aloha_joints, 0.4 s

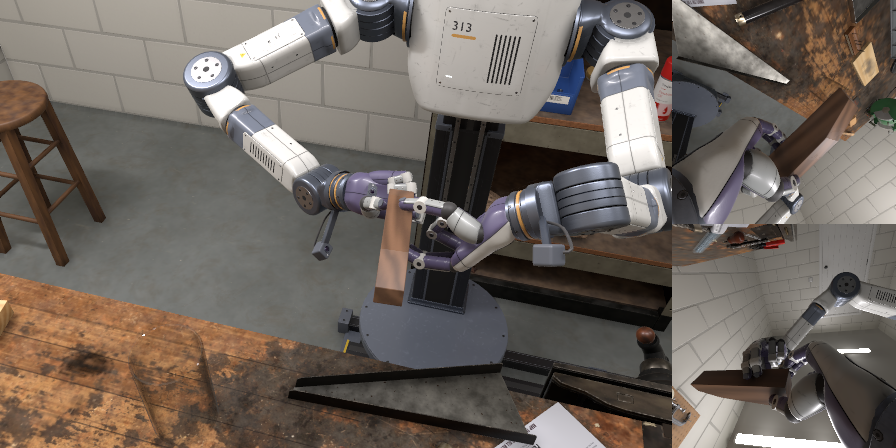R joints 61 53 -85 112 -115 -36 57, 565 -73 312, 70 26 66, -21 97 -16, 27, tips 17 24 124, 23 66 125, 7 66 125, -10 43 56, -22 42 51. L joints 64 11 -32 73 89 -89 125, 610 -59 322, -17 -98 6, -10 7 99, 43, tips 16 -19 124, 23 -76 125, 5 -77 125, -10 -40 59, -21 -39 53. Torso joints 736. Camera 1172 -3 825, -72 -19 -67, -26 96 1
[1.125, 0.189, -0.564, 1.271, 1.560, -1.562, 2.181, 0.45, 0.016, -0.019, 0.124, 0.023, -0.076, 0.125, 0.005, -0.077, 0.125, -0.010, -0.040, 0.059, -0.021, -0.039, 0.053, 1.073, 0.931, -1.475, 1.947, -2.007, -0.620, 0.996, 0.28, 0.017, 0.024, 0.124, 0.023, 0.066, 0.125, 0.007, 0.066, 0.125, -0.010, 0.043, 0.056, -0.022, 0.042, 0.051, 0.736]

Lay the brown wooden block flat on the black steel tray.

[1.124, 0.189, -0.564, 1.272, 1.560, -1.562, 2.181, 0.30, 0.018, -0.052, 0.114, 0.022, -0.058, 0.121, 0.005, -0.058, 0.119, -0.010, -0.041, 0.057, -0.021, -0.041, 0.051, 1.071, 0.933, -1.478, 1.948, -2.013, -0.624, 0.997, 0.40, 0.017, 0.016, 0.124, 0.023, 0.074, 0.125, 0.006, 0.074, 0.125, -0.010, 0.043, 0.056, -0.021, 0.042, 0.051, 0.736]
